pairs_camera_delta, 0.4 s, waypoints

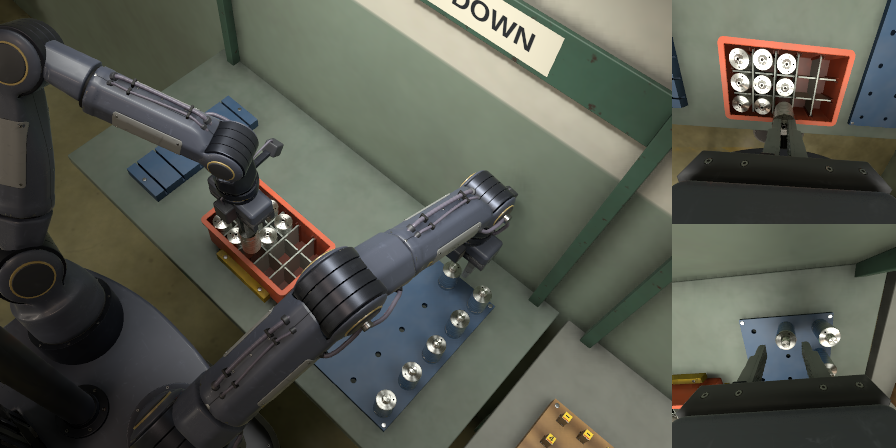R 220 67 1145, -4 47 88, 72 62 -30, 50. L -158 4 1105, -1 50 87, 72 60 -34, 9. Base. Camera 1138, 3 -49 -87

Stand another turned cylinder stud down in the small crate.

R: position x=+3 y=+0 z=+1 rotation rx=-0.9 ry=+0.9 rz=-0.5 | L: position x=-1 y=+3 z=+4 rotation rx=+0.7 ry=-0.7 rz=+0.5 grip=-8 | base forward=+0 left=+0 turn_left=+0.0
